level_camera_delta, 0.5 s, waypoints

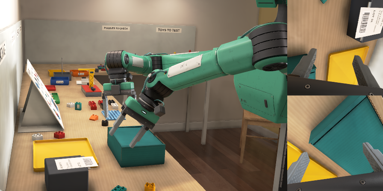R -74 362 1337, 10 98 -17, 96 -14 -23, 100. L -49 368 1077, -54 84 -10, -82 -55 -18, 68. Base. Camera 495, 1 21 98, 100 -4 0

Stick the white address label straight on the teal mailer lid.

R528494528473451515500 L456497416494503524500 B500500500
